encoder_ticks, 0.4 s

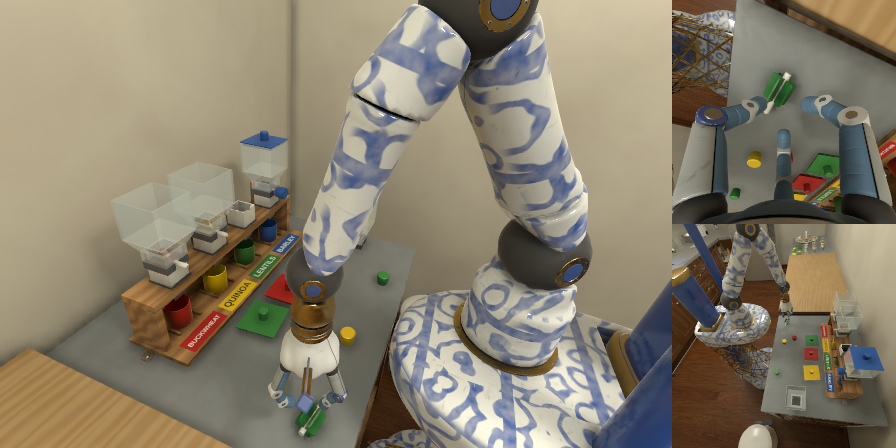R joints -35 29 -6 135 9 16 31, 338 156 82, 0 0 -100, 98 -18 0, 45, tips 0 -31 147, 26 15 147, -26 15 146. Torso joints 577. Base. Camera 211 476 609, 27 -82 -51, -93 -35 7
1651,2377,1981,3587,2156,2230,2402,45,0,-31,147,26,15,147,-26,15,146,577,0,0,2048

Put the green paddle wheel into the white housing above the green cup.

1654,2405,1996,3590,2167,2198,2401,45,0,-31,147,26,15,146,-27,15,147,577,0,0,2048
